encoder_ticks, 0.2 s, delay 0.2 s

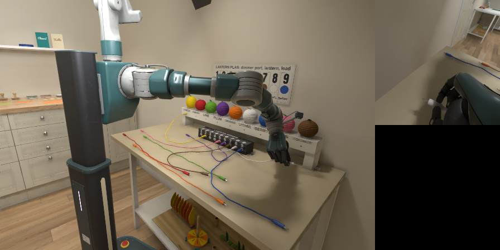R joints 93 77 -122 70 -104 100 8, 333 -656 67, -1 -45 -89, -100 8 -3, 0, tips 18 36 106, 18 57 107, 6 45 63, -11 43 57, -22 42 51. Torso joints 701. Base. Camera -493 -642 442, 84 47 -29, 49 -87 2
3112,2919,664,2845,869,3184,2144,0,18,36,106,18,57,107,6,45,63,-11,43,57,-22,42,51,701,0,0,2048

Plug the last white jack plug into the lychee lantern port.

3162,2991,692,3091,755,3201,2149,0,19,44,102,20,50,103,6,44,63,-10,43,56,-21,41,52,701,0,0,2048
